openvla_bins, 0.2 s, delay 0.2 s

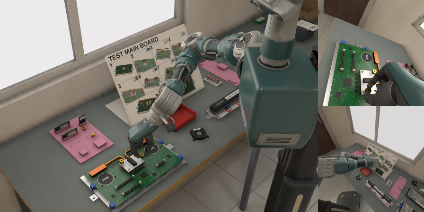R -59 166 1282, 5 81 59, -98 16 -15, 3, tips 15 34 124, 16 58 125, 7 45 62, -10 42 56, -22 42 51. Base. Camera 1802, 0 -78 -63

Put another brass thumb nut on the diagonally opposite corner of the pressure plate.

128 133 131 130 125 132 0 128 128 128 128 128 128 128 128 128 128 128 128 128 128 128 128 128 128
